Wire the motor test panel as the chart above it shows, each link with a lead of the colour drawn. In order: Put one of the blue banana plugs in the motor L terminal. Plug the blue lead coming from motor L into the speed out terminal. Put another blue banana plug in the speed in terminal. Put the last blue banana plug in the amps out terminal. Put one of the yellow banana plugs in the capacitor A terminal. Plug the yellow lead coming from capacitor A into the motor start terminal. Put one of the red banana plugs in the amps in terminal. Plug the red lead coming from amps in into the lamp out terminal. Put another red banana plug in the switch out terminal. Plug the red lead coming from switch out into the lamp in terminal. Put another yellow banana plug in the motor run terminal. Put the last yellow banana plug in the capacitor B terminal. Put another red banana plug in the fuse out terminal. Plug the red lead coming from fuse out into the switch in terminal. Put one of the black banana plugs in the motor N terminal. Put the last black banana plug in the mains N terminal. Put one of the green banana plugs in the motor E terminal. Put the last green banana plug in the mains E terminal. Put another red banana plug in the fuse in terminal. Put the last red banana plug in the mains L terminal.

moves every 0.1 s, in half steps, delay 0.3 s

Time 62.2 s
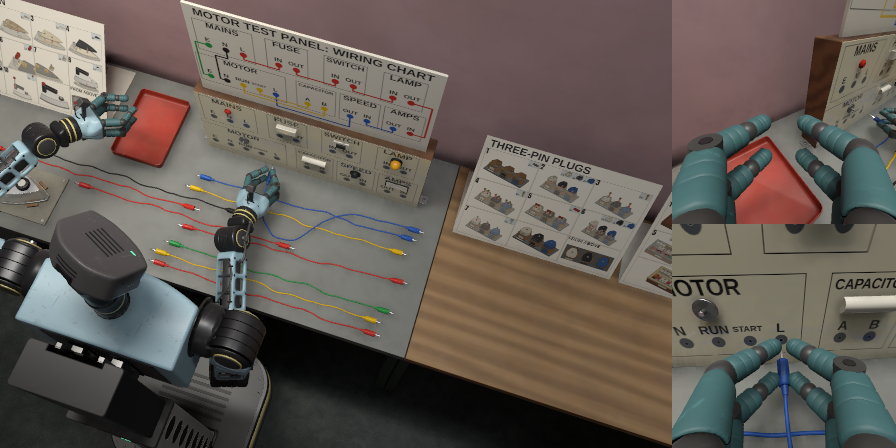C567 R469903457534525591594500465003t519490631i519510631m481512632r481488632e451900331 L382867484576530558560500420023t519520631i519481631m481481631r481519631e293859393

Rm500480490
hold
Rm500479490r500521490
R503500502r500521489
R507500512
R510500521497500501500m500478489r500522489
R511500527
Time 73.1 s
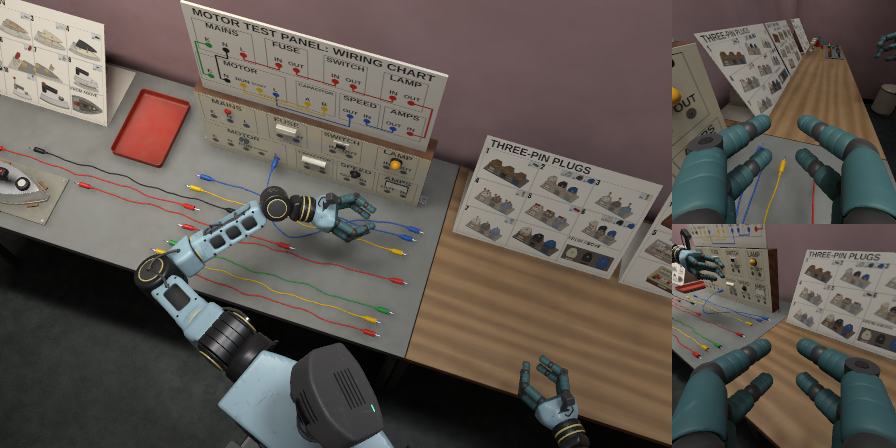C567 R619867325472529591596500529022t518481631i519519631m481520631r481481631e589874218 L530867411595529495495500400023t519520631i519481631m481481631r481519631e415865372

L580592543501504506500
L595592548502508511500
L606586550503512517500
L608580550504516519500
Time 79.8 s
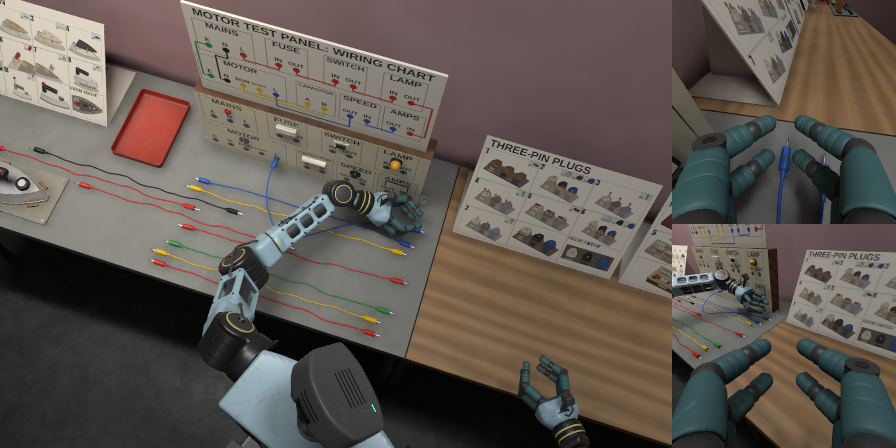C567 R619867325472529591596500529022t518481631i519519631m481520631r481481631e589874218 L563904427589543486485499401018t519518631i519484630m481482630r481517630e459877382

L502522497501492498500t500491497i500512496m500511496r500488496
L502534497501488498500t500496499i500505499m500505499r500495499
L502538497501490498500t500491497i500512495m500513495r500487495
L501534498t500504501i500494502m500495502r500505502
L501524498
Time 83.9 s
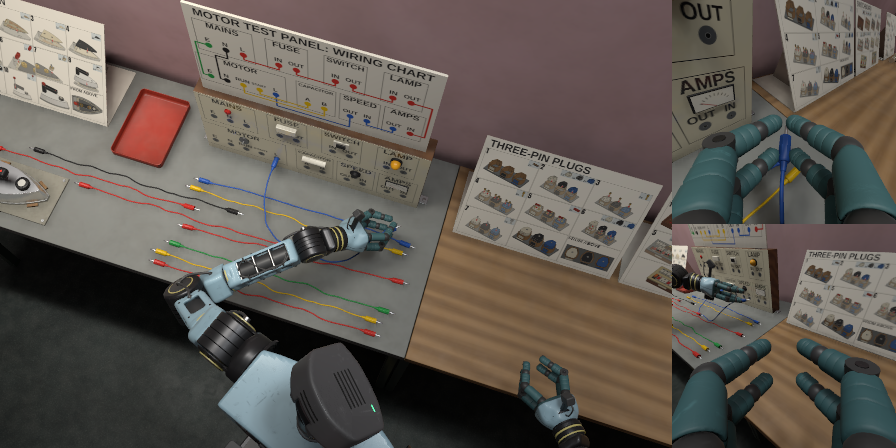C567 R619867325472529591596500529022t518481631i519519631m481520631r481481631e589874218 L543889416585536539547482414003t519509631i519491631m481488632r481512632e427883364

L430522533494448487500
L432528541494448487500m500513495
L435536551494448487500r500485493
L440542559497450486500m500513494
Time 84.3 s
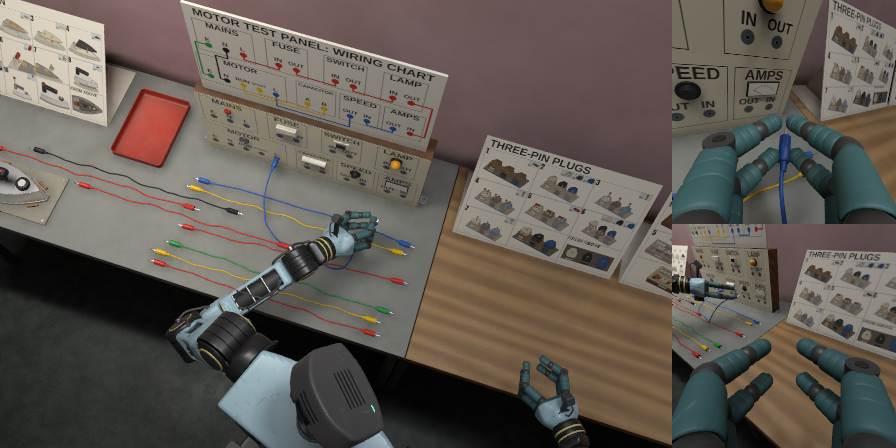C567 R619867325472529591596500529022t518481631i519519631m481520631r481481631e589874218 L531888418572531562569473433003t519509631i519491631m481488632r481512632e430893344

L449548567499452487500m500514494r500484493e587522445
L458552571500456488500
L469552568498466492500r500484493
L482548560499476494500m500515493r500483492
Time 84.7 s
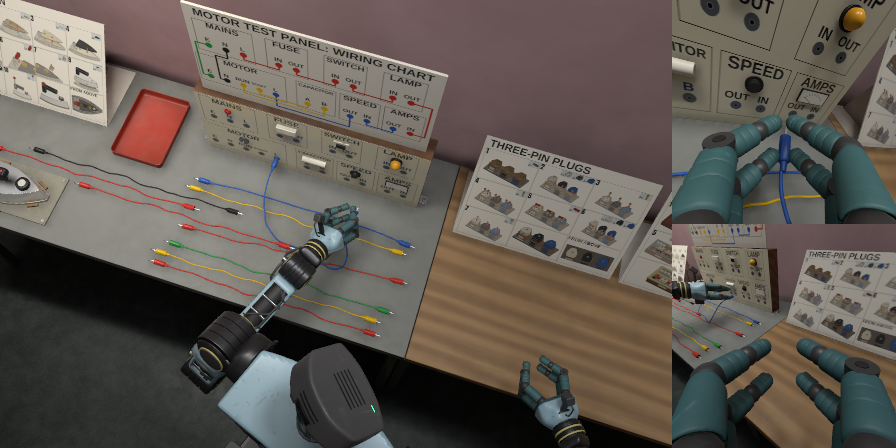C567 R619867325472529591596500529022t518481631i519519631m481520631r481481631e589874218 L520893427554528579583465456003t519509631i519491631m481488632r481512632e440898329

L491538547
L496528531
L499516516m500516493r500482492
hold
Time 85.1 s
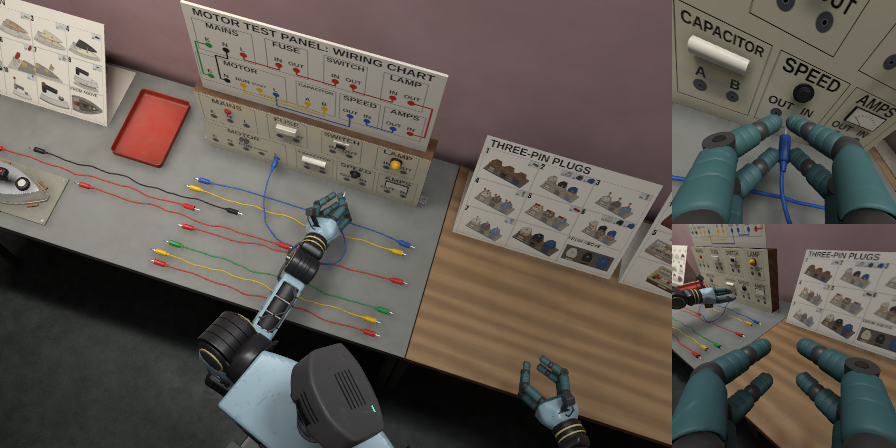C567 R619867325472529591596500529022t518481631i519519631m481520631r481481631e589874218 L514901439538525589587459474003t519509631i519491631m481488632r481512632e453900326

Lr500481491
L497502501m500517492
hold
L499502502r500480491
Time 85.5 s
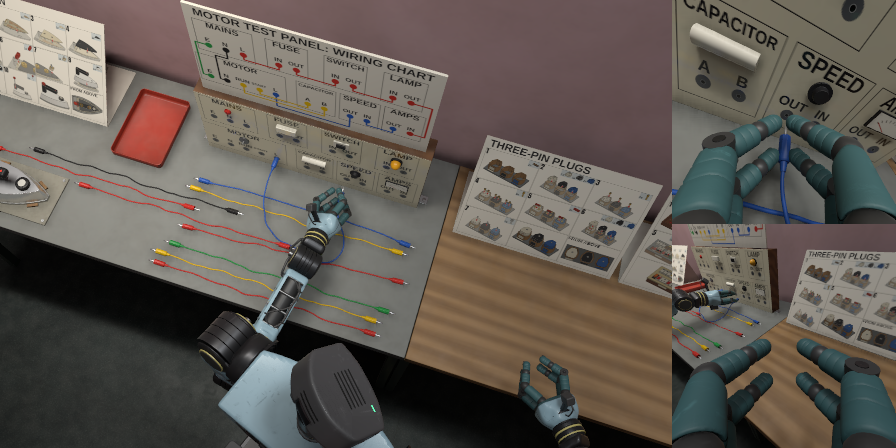C567 R619867325472529591596500529022t518481631i519519631m481520631r481481631e589874218 L514904443536525590588459476003t519509631i519491631m481488632r481512632e456901328

L502502508m500518492
L505502518503500499500r500480490
L507502526503502499500r500479490
L507500529m500519492
L506500523m500519491
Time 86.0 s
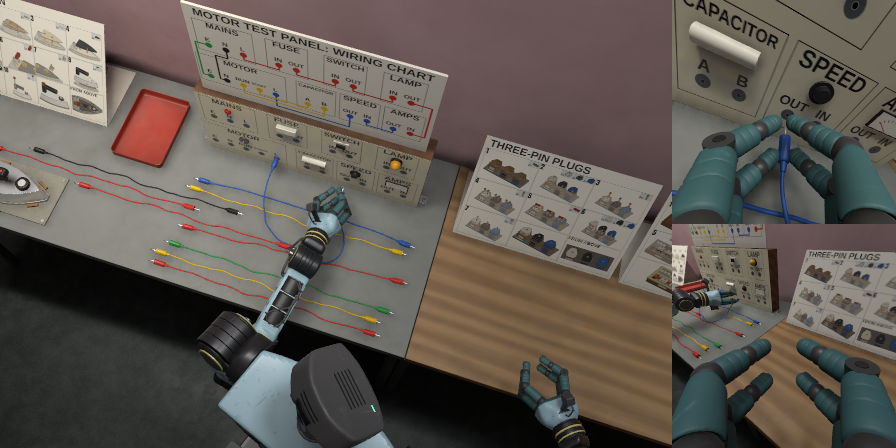C567 R619867325472529591596500529022t518481631i519519631m481520631r481481631e589874218 L514904443536525590588459476003t519509631i519491631m481488632r481512632e456901328

L503498517
L501494513m500520491r500478489
L499492509
L499492509m500521490
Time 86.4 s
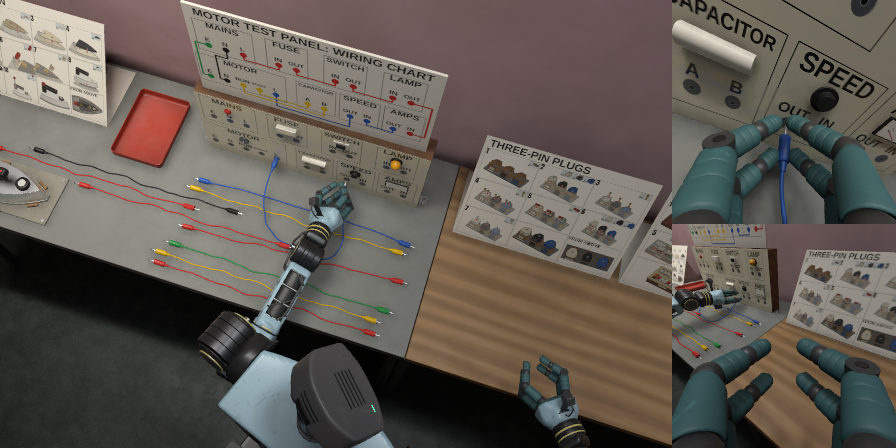C567 R619867325472529591596500529022t518481631i519519631m481520631r481481631e589874218 L516905448536524590588459475003t519509631i519491631m481488632r481511632e458901333

L498492511r500478489
hold
Lr500477489
Lm500522489r500477488
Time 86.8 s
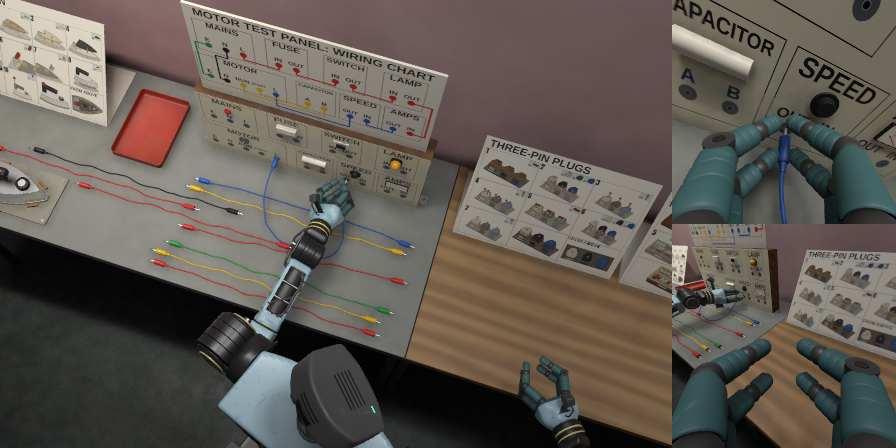C567 R619867325472529591596500529022t518481631i519519631m481520631r481481631e589874218 L516904450537524590588459475003t519509631i519491631m481488632r481511632e458901335

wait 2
L501498510m500523489r500476488
L501496513
L502498516
L503500514r500475487
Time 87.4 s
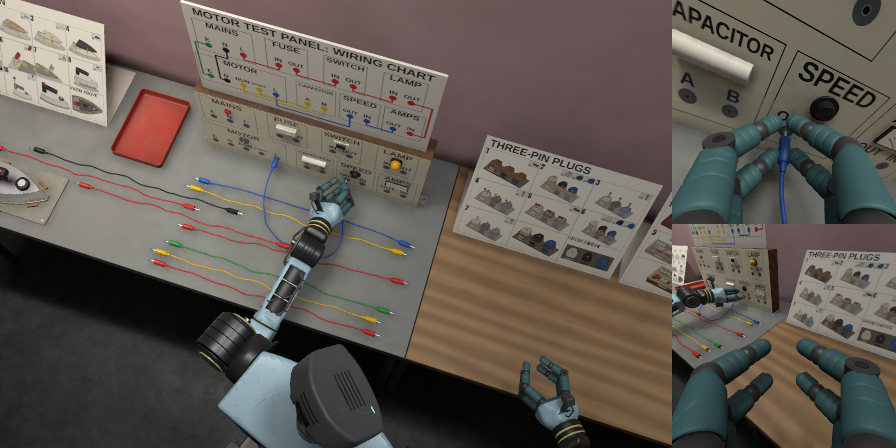C567 R619867325472529591596500529022t518481631i519519631m481520631r481481631e589874218 L516903450537524590588459475003t519509631i519491631m481489632r481511631e458901335

L501500513m500524488
L502500516
L503502517
L504502519
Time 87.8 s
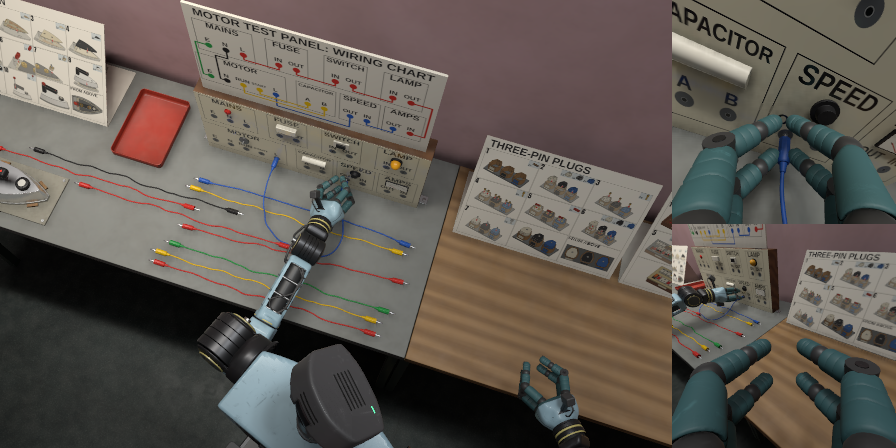C567 R619867325472529591596500529022t518481631i519519631m481520631r481481631e589874218 L516903451537524590588459475003t519509631i519491631m481489632r481511632e458900337

L505504522m500525488r500474487
L507504526e507496519
Lr500474486e505498518
hold
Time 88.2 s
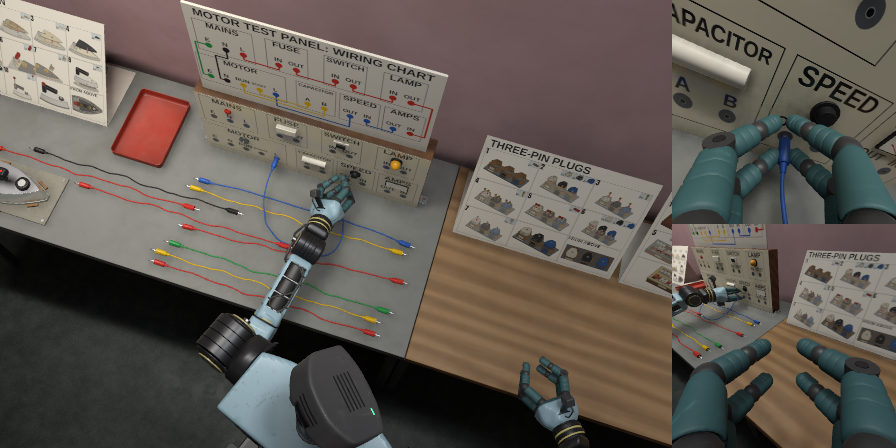C567 R619867324472529592596500529022t518481631i519519631m481520631r481481631e589874218 L516903452537524590588459475003t519509631i519491631m481489631r481511631e458900338

Lm500526487r500474486
hold
Lr500474486
L503504514m500527486
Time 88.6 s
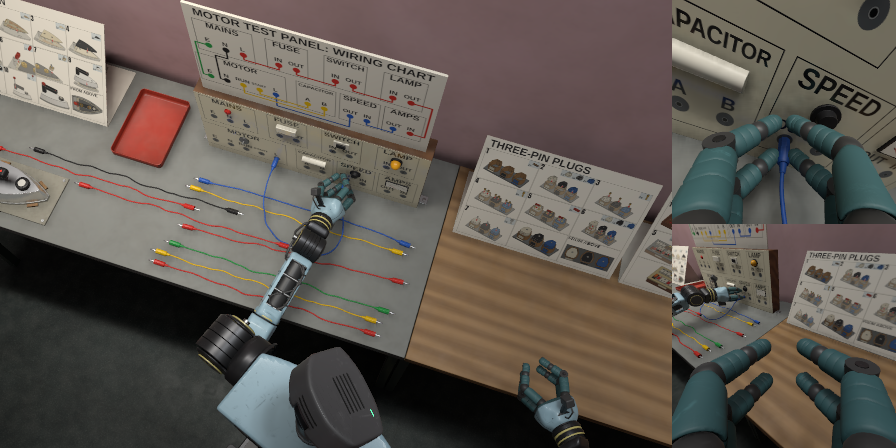C567 R619867324472529592596500529022t518481631i519519631m481520631r481481631e589874218 L517903453537524590588459475003t519509631i519491631m481488632r481511631e458900340

L500502507r500473486
L499502502500500500500t500506500i500494500m500522488r500479488
L497502501t500517500i500483500m500511491r500491492
Li500484500m500508491r500493492
Lm500505492r500496493
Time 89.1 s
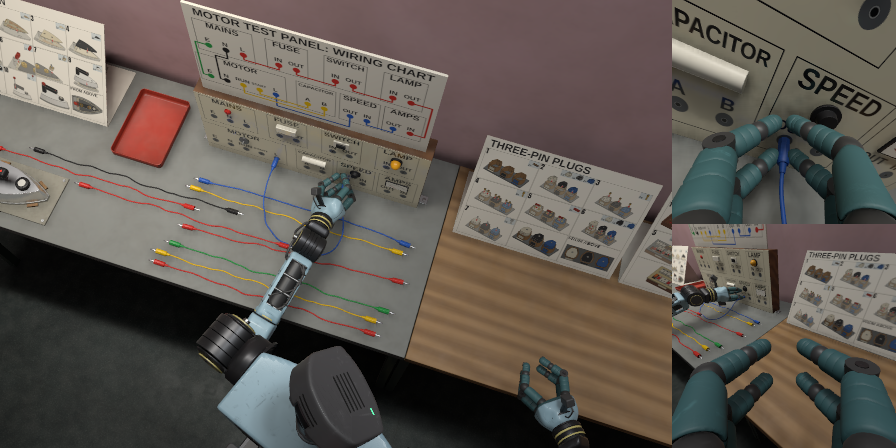C567 R619867324472529592596500529022t518481631i519519631m481520631r481481631e589874218 L517903453537525590588459475003t519509631i519491631m481488632r481511631e458900339

Lm500503495r500498496
Lm500500497r500499497
Lt500505501m500498500r500501499
Lm500495501r500503500
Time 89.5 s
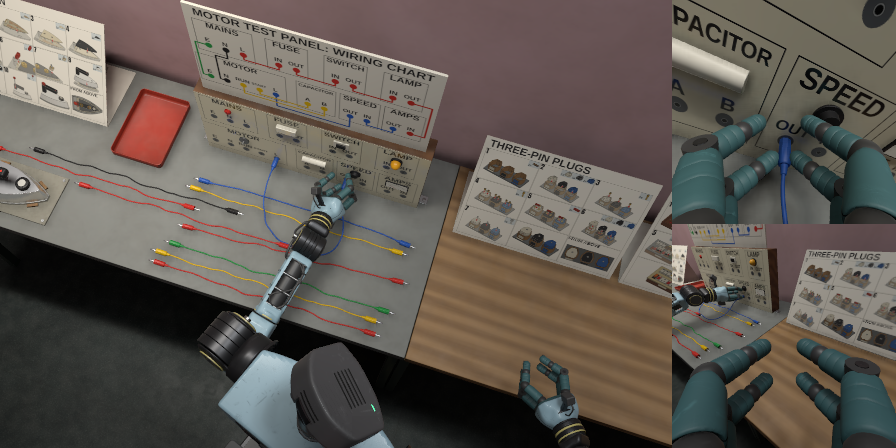C567 R619867325472529591596500529022t518481631i519519631m481520631r481481631e589874218 L517903454537525590588459475032t519523630i519475631m481488627r481513628e458900339

R497498501 Lt500505501m500493503r500505502
R490498512 L499498497t500505501m500489504r500507503
R477498531 L498498492t500505501m500490504r500509504
R458500561 L493492478t500505501
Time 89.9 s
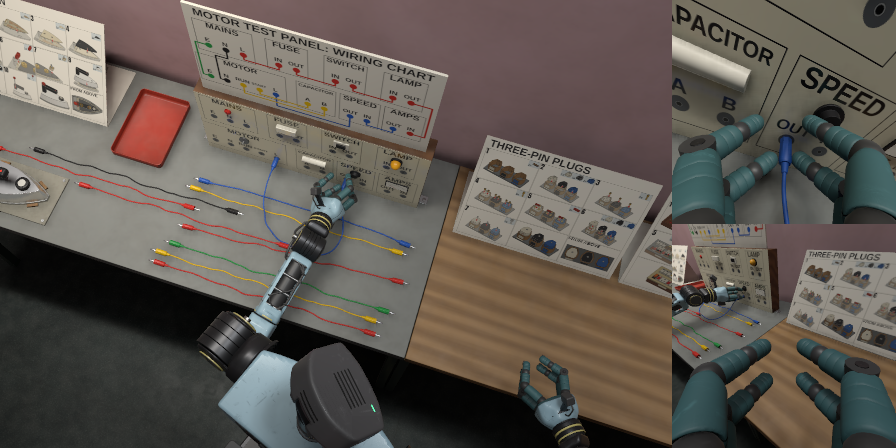C567 R619867325472529591596500529022t518481631i519519631m481520631r481481631e589874218 L517903453537525590588459475034t519524631i519474631m481486626r481516627e458900339

R440500587 L486482462500502500500r500505502
R428498606 L488468442499518504500t500504500m500498501r500503501
R421498613 L498456427501538510500t500499499
R421498609 L520452419502556516500t500497499e349462551
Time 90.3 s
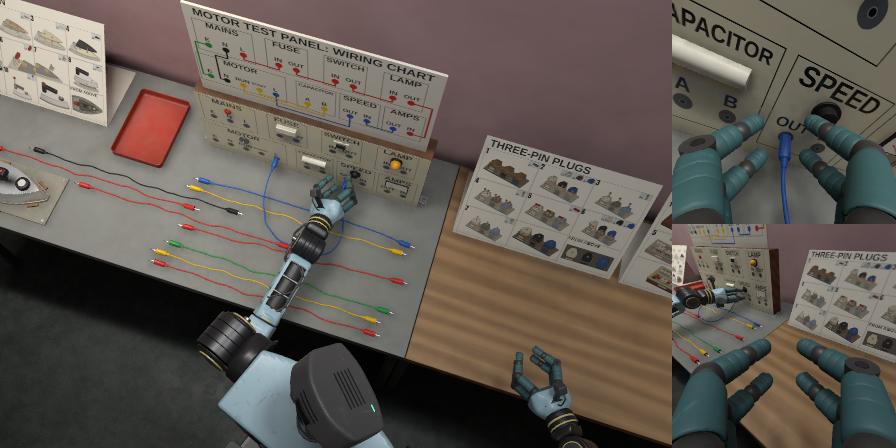C567 R615867332472529591596501529022t518481631i519519631m481520631r481481631e590873219 L516903451537525590588459475038t519528632i519474631m481476630r481524631e457900338

R429498597 L540454421502564516500e352442582
R447498573 L559462429503568517500
R465498549 L570468434503570517500
R482498524 L576474440506572516500
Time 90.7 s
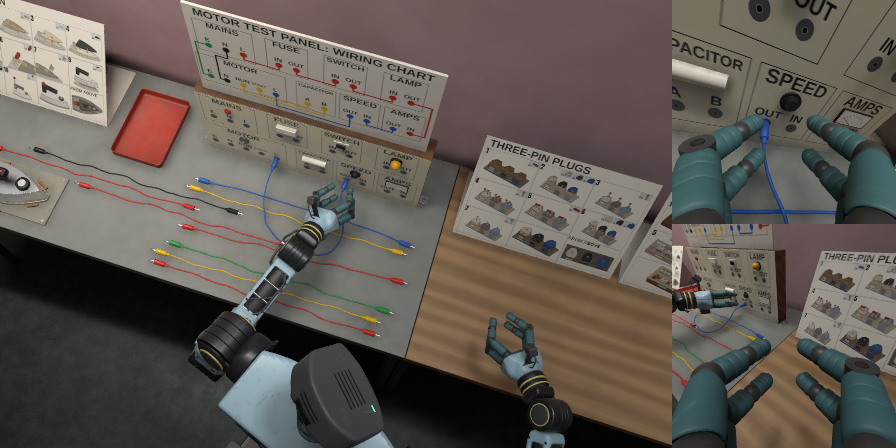C567 R602867351472530591596501529022t518481631i519519631m481520631r481481631e599871228 L517895439553527580583465456038t519527631i519474631m481474631r481526631e442898337

L580478445509572515500
L580484452510572514500
R498498499 L576490457510572514500
L568498470512570515500
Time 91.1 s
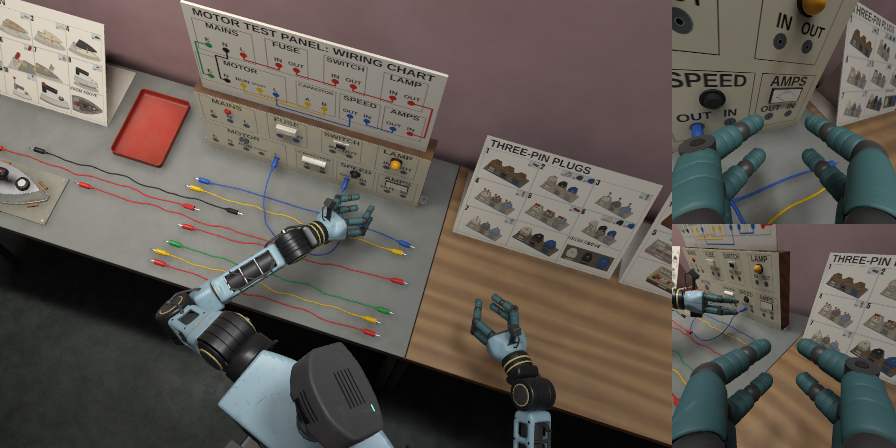C567 R597867359472529591596500529022t518481631i519519631m481520631r481481631e603872236 L529891429575531558565473429036t519526631i519474631m481474631r481526631e424886356

L559502479513568513500t500496500i500505500m500505500r500495500
L556506484515568510500
L556510484516570505500t500496500i500505500m500505500r500495500
L549520487517572504500t500499500i500501500m500501500r500499500
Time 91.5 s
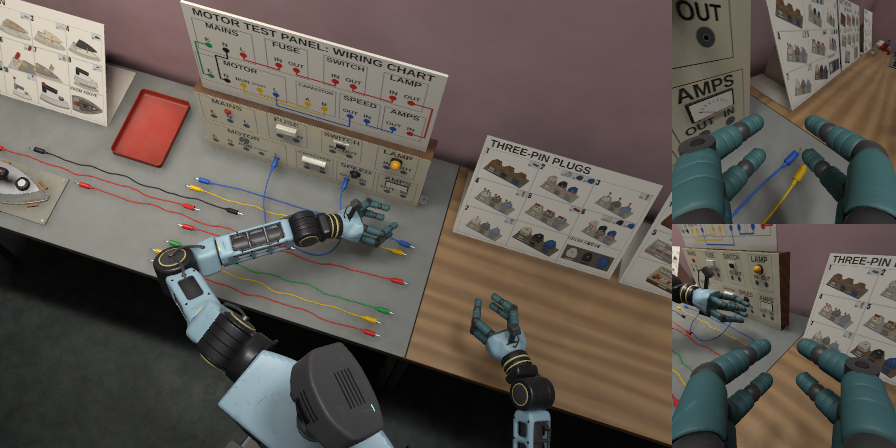C567 R596867360472529591596500529022t518481631i519519631m481520631r481481631e603872236 L545890420591536521528484405036t519526631i519474631m481474631r481526631e423867378

L538534494516570501500t500493498i500512496m500512496r500488496
L523552501516562501500t500497500i500502500m500502500r500498500
L512564503512550500500t500492498i500513496m500514496r500486496
L506564502509532501500t500502501i500497501m500498501r500502501
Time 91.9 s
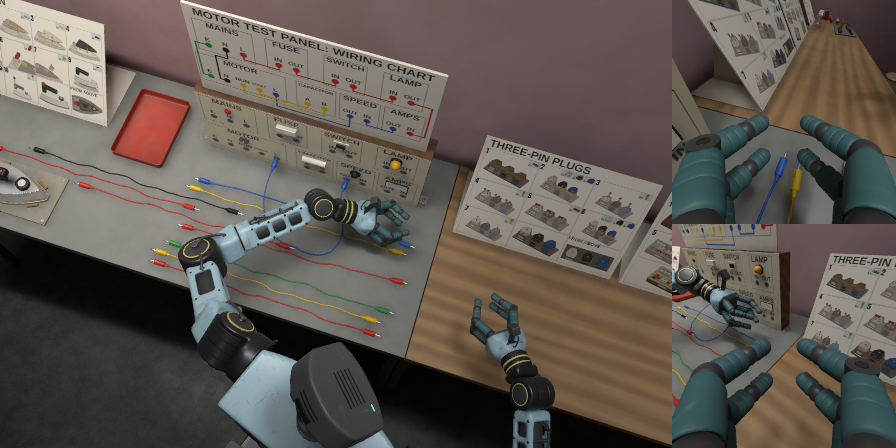C567 R596867360472529591596500529022t518481631i519519631m481520631r481481631e603872236 L554893417591540487489493401028t519522631i519479631m481479631r481521631e436869384

L503552499t500502501i500496501m500496501r500504501
L501530498
hold
hold
